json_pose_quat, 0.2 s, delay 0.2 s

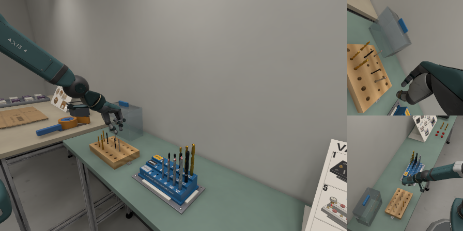R 498 -127 167, 8 -26 -96, 100 3 7, 5, tips 15 32 124, 16 61 125, 6 43 74. Base. Camera 15 -613 460, 85 40 -33, 44 -90 2
{"arm": {"position": [0.498, -0.127, 0.167], "rotation": [0.121, 0.693, 0.708, -0.068], "gripper": 0.005, "thumb": [0.015, 0.032, 0.124], "index": [0.016, 0.061, 0.125], "middle": [0.006, 0.043, 0.074]}, "base": [0.000, 0.000, 0.000]}

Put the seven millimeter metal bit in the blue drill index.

{"arm": {"position": [0.504, -0.029, 0.150], "rotation": [0.124, 0.614, 0.778, -0.053], "index": [0.015, 0.061, 0.125], "middle": [0.006, 0.044, 0.074]}}
